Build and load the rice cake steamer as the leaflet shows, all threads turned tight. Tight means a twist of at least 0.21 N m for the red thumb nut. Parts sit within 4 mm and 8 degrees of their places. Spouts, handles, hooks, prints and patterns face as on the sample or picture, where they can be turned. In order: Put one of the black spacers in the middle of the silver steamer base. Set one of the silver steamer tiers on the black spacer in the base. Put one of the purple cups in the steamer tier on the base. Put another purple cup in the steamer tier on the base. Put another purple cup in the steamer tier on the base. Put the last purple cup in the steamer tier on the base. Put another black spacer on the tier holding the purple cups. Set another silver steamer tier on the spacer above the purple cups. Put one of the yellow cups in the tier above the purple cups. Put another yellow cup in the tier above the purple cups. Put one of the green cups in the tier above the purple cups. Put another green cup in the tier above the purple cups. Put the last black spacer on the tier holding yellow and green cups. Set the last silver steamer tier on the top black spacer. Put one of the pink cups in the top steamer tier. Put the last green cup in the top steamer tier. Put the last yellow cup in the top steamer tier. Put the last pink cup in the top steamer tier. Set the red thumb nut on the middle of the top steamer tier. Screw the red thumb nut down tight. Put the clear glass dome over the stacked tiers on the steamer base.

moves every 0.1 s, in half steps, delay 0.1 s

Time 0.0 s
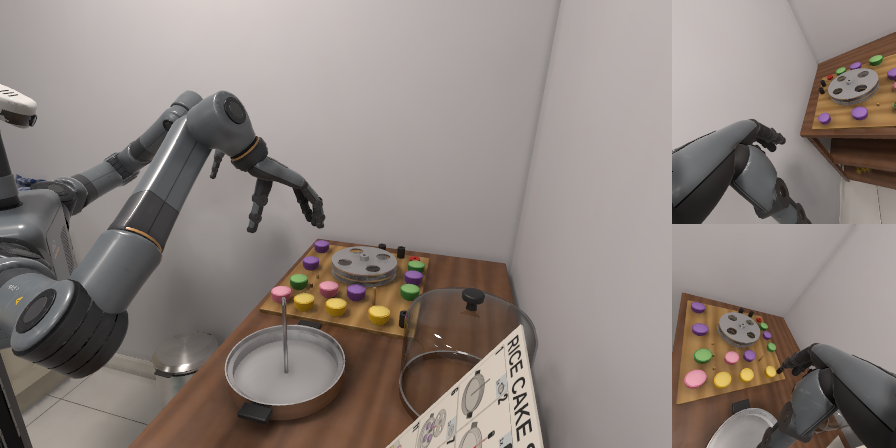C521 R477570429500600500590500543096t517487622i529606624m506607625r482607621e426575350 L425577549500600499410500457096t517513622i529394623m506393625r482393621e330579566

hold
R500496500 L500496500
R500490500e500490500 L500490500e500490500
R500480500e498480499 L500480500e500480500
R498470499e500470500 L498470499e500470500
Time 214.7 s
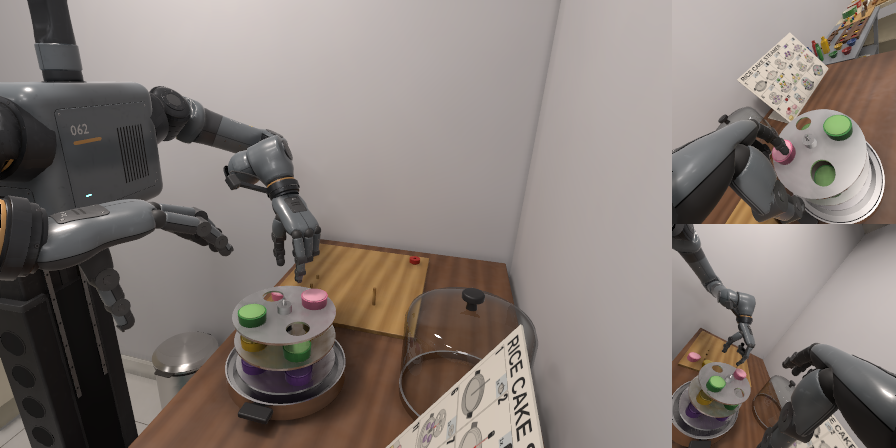C521 R455557350535586536560450562096t517487622i529606623m506607625r482607621e355577335 L481593428494600495437500578039t516492623i527416625m506456575r487460567e452553539

L524518603498518506500e444428570
L518528601498518506500
L514544593498516506500
L510566573499514507500
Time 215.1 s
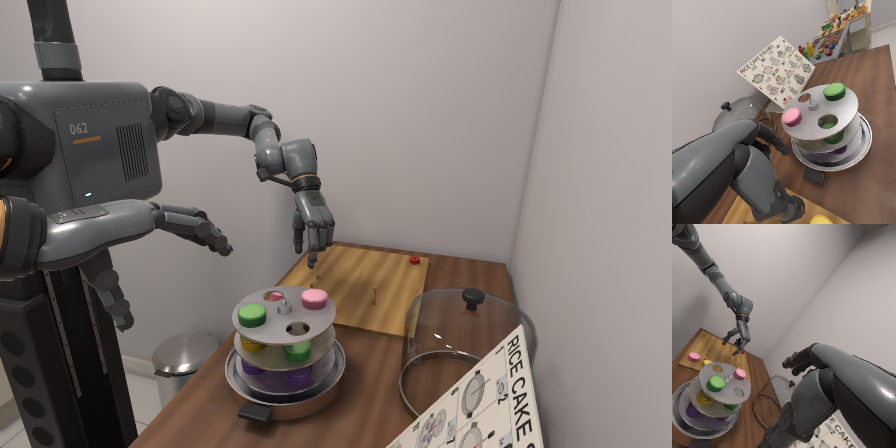C521 R455557350535586536560450562096t517487622i529606623m506607625r482607621e355577335 L487598453489599494450500587039t516492623i527416625m506456575r487460567e438536557

L506586551500510506500
L503584527
L501566511500502500500
L499542504
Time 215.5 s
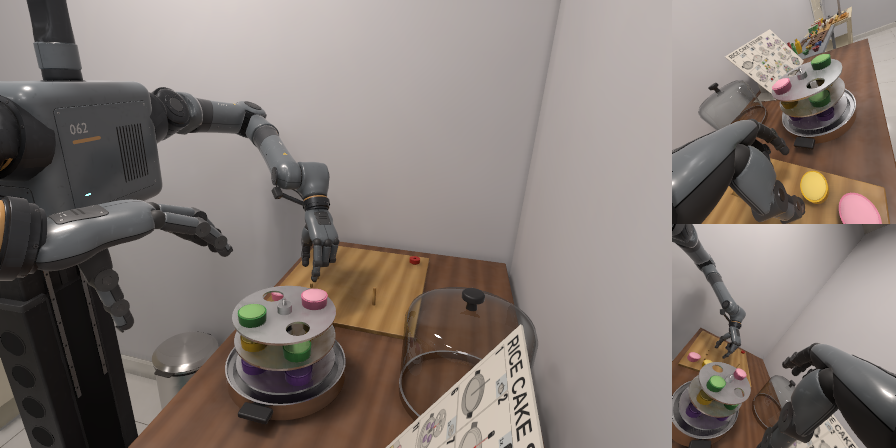C521 R455557350535587536560450562096t517487622i529606623m506607625r482607621e355577335 L488615462485599494455499589039t516492623i527416625m506456575r487460567e436541557

L499520502
hold
hold
hold
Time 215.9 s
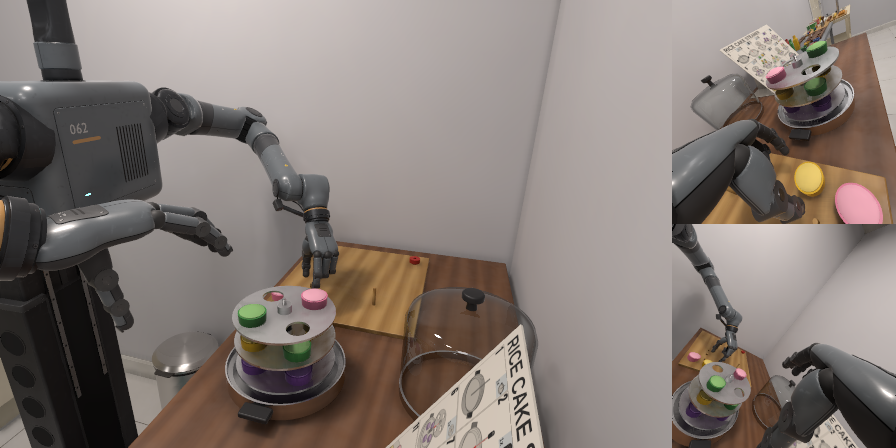C521 R455557350535587536560450562096t517487622i529606623m506607625r482607621e355577335 L488619462485599494456499590039t516492623i527416625m506456575r487460567e436542557

hold
L490512494
L478526489
L478538489
L485544492
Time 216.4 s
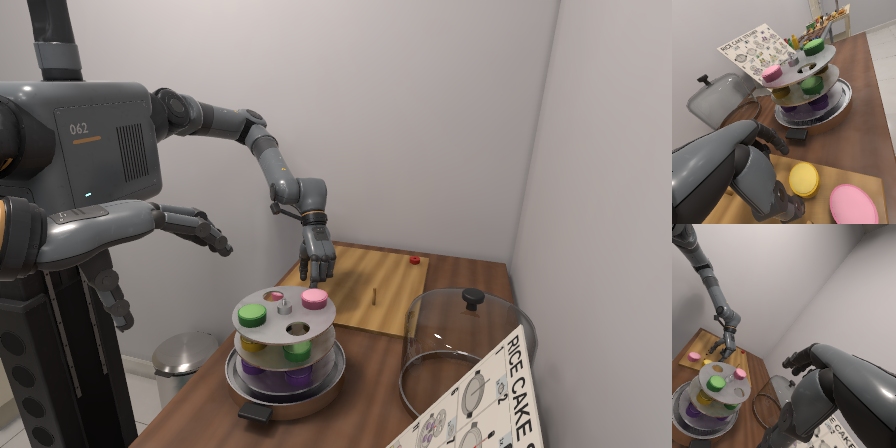C521 R455557350535587536560450562096t517487622i529606623m506607625r482607621e355577335 L486623461485599494456499590039t516492623i527416625m506456575r487460567e436546556

L493538496
L497526500
L499512502
L500504500
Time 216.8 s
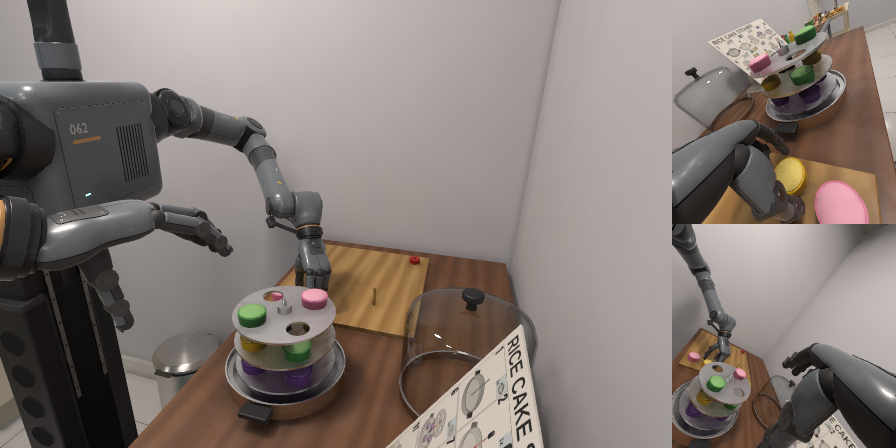C521 R455557350535587536560450562096t517487622i529606623m506607625r482607621e355577335 L484630460485599494456499590039t516492623i527416625m506456575r487460567e435550555

hold
hold
hold
Lt500496500i499505500
hold
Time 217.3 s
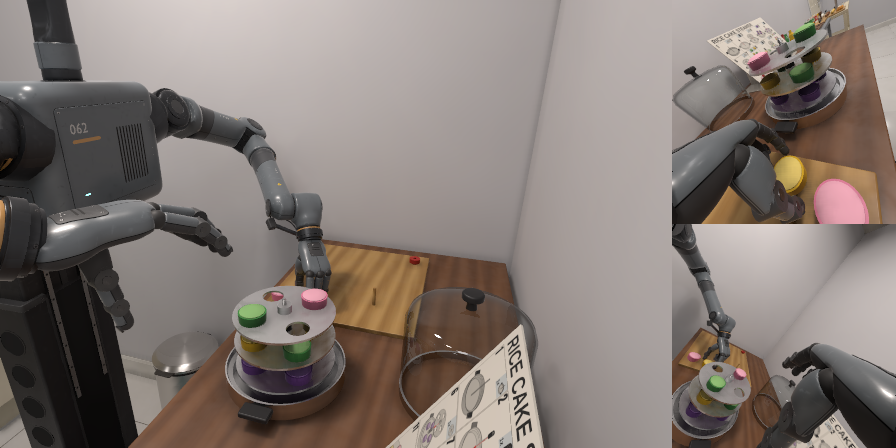C521 R455557350535587536560450562096t517487622i529606623m506607625r482607621e355577335 L484631460485599494456499590039t516492623i527416625m506456575r487460567e435550555

Lt500496500i499505500
Lt500497500i499505500
Lt500497500i499505500
Lt500497500i499506500
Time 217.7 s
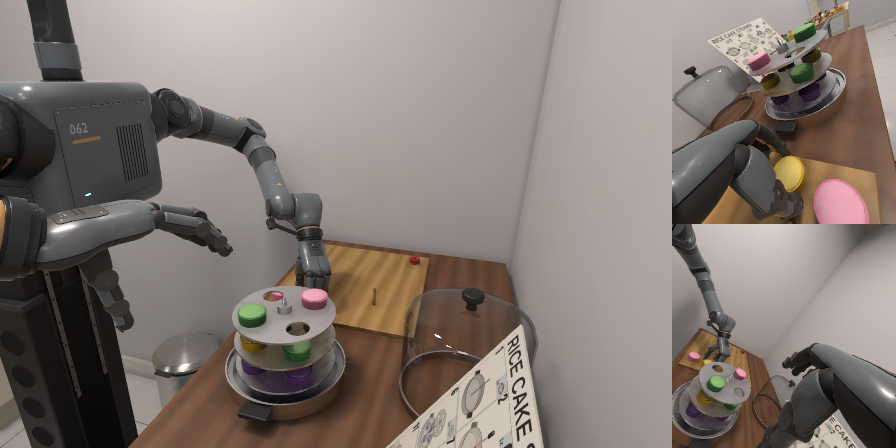C521 R455557350535587536560450562096t517487622i529606623m506607625r482607621e355577335 L484631460485599494456499590031t517487623i526423625m506456575r487460567e435550555

Lt500496500i499506500
Lt501497500i500503499
Lt501493499i500506498m500500498r500500498
Lt501489499i499510498m500500497r500500497
L500488500m500500497r500500497
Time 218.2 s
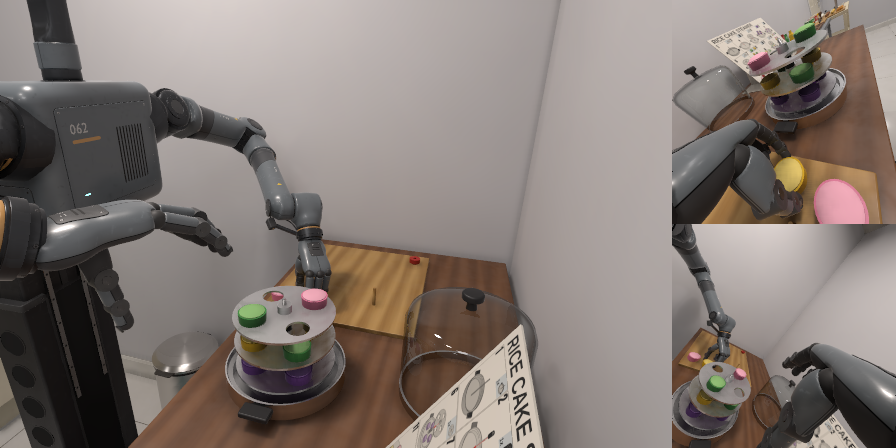C521 R455557350535587536560450562096t517487622i529606623m506607625r482607621e355577335 L484631460485599494456499590028t517486623i526426625m506456574r487460566e435550555

L498468499t501489499i499511498m500500497r500500497
L497444492500502500500m500500497r500500497
L495424482500506500500m500500497r500500497
L492414469500510500500
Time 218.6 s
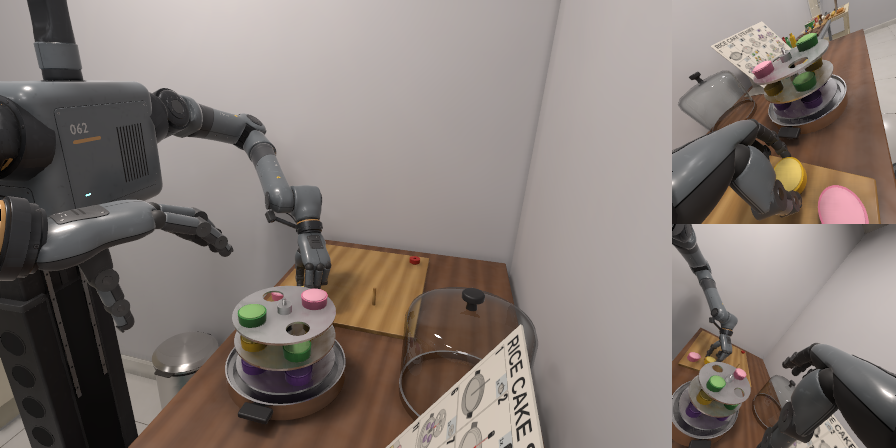C521 R455557350535587536560450562096t517487622i529606623m506607625r482607621e355577335 L484622459485599494457499590027t516485623i526427625m506456569r487460562e436544556

L488416453502514501500m500500497r500500497
L485424439502518501500
L483434429500520500500t502489499m500500497r500499498
L481442422500522500500
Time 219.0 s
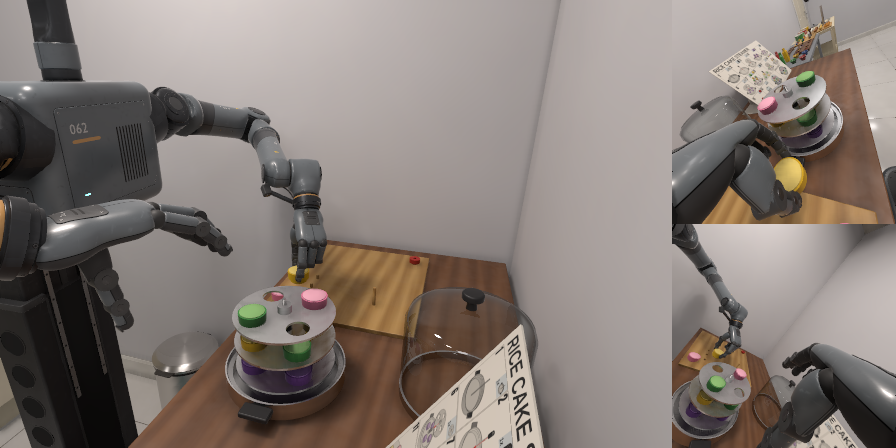C521 R455557350535587536560450562096t517487622i529606623m506607625r482607621e355577335 L481604448485599496467499595027t516485623i526427625m506456566r487460558e443543552

L481446419499524502500e556512448
L481446419499524502500m500499498r500499499
L479448421500524500500
L480460426500522500500
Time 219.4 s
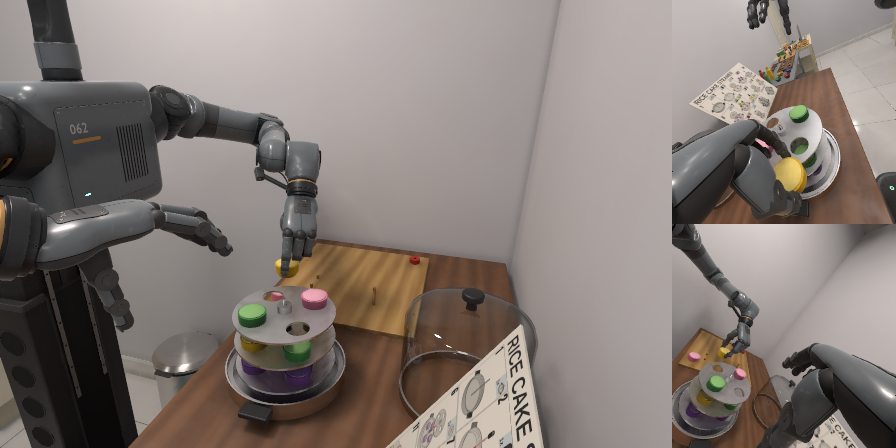C521 R455557350535587536560450563096t517487622i529606623m506607625r482607621e355577335 L477593433484599498483499599028t516485623i526427625m506456564r487459558e452545543

L483480437497518500500
L490504457497512500500
L494526479500506500500
L498530493
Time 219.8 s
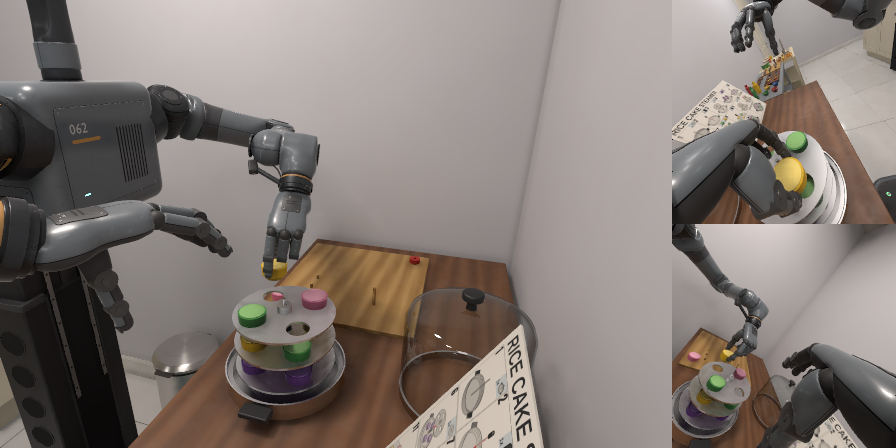C521 R455557350535587536560450562096t517487622i529606623m506607625r482607621e354577335 L473590419484599501497499600028t516485623i526427625m506455563r487458557e461549530

L498522499
L500514500
L500510500
L500508500
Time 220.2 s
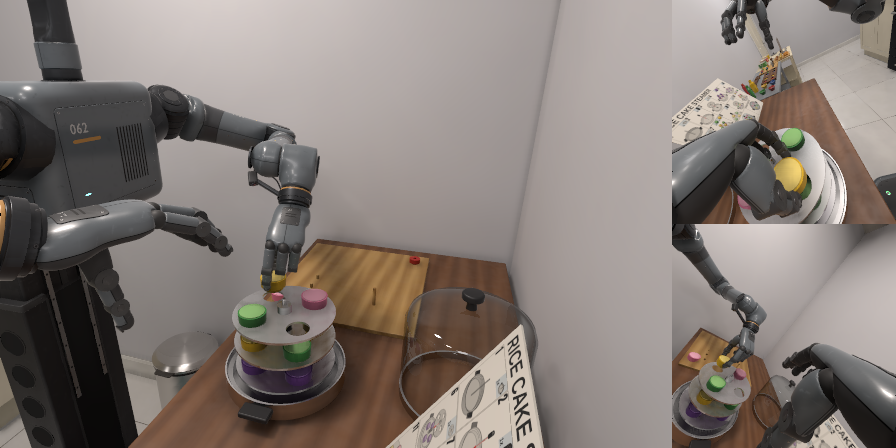C521 R455557350535587536560450562096t517487622i529606623m506607625r482607621e355577335 L473594418484599501497499600028t516485623i526427625m506455563r487458557e460550530

L499506502
L499504502
hold
L500500500
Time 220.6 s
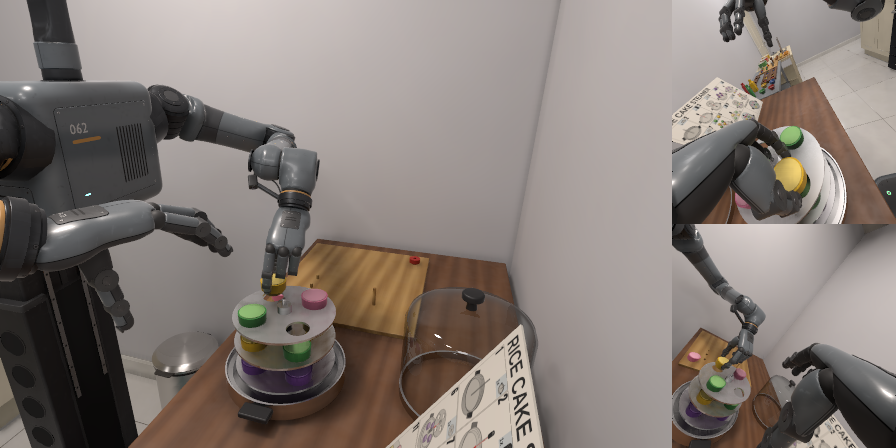C521 R455557350535587536560450562096t517487622i529606623m506607625r482607621e355577335 L473596418484599501497499600028t516485623i526427625m506455563r487458557e460551530

Lt503489499r500499499
hold
hold
L497506503
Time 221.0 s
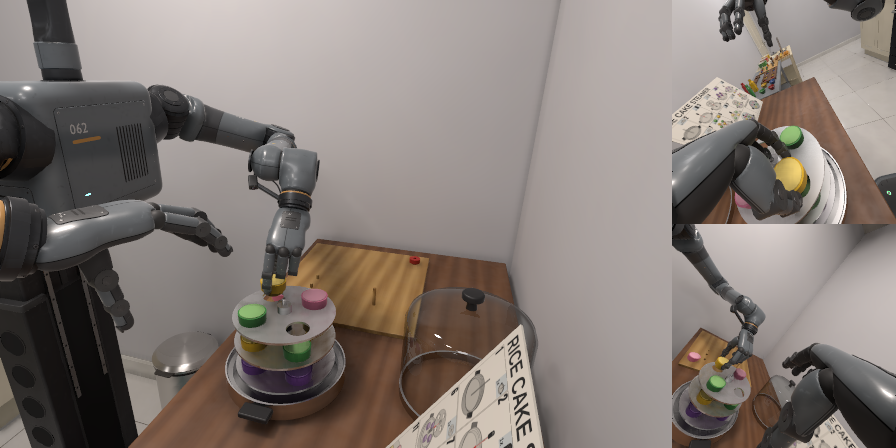C521 R455557350535587536560450562096t517487622i529606623m506607625r482607621e355577335 L473596418484599501497499600028t517486623i526427625m506455563r486457556e460551530

L496512505
L497516503
L500516500
L500514500
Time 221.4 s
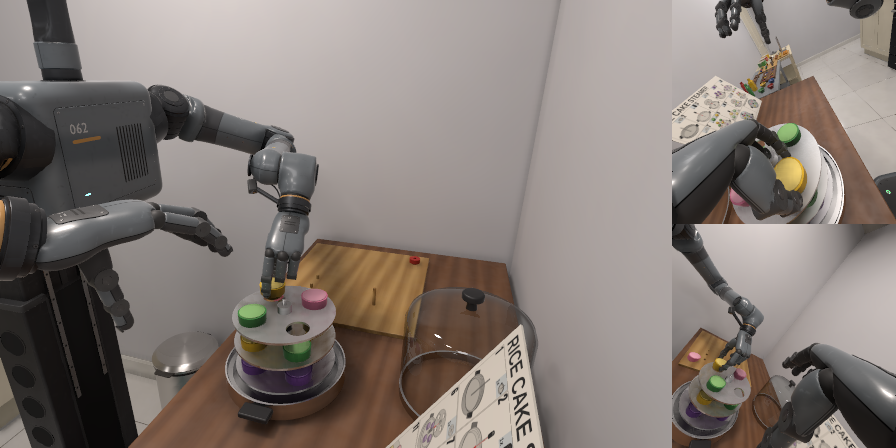C521 R455557350535587536560450562096t517487622i529606623m506607625r482607621e355577335 L472599419484599501497499600028t517486623i526427625m506455563r486457556e459552530

L500510500
hold
hold
hold
Lt501494499i500505499
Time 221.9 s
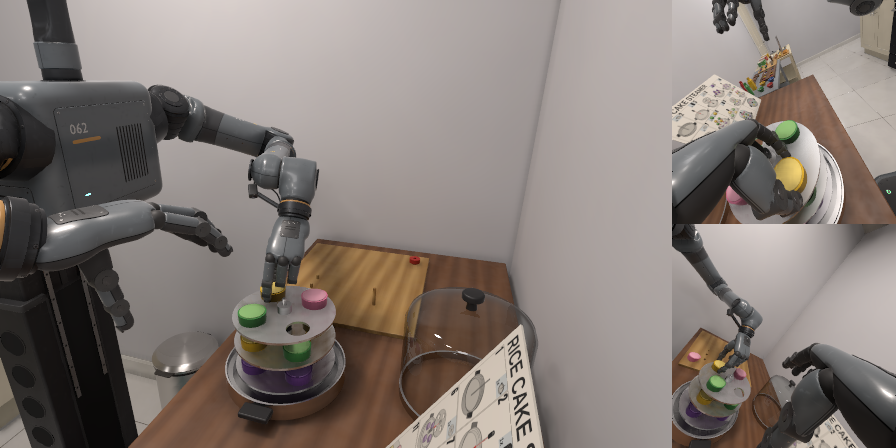C521 R455557350535587536560450562096t517487622i529606623m506607625r482607621e355577335 L472600419484599501497499600028t517486623i526427625m506455563r486457556e459553530

Lt500499500i500501500
Lt500501500i500499500
Lt500502500i500499500
Lt500502500i500498500
Lt500503500i500497500
